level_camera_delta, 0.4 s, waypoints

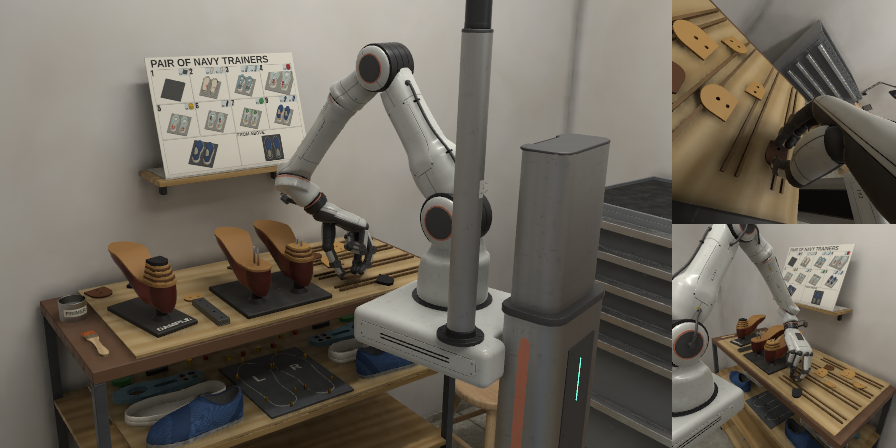R 37 672 1818, 12 97 -19, 90 -3 44, 25, tips 22 44 176, 33 86 177, 8 95 178, -14 60 81, -31 59 73. Base. Camera 717, 0 29 96, 100 0 0

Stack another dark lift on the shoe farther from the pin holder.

R498486499501493501485t500506499i500500500m500494498r499502499l500500499
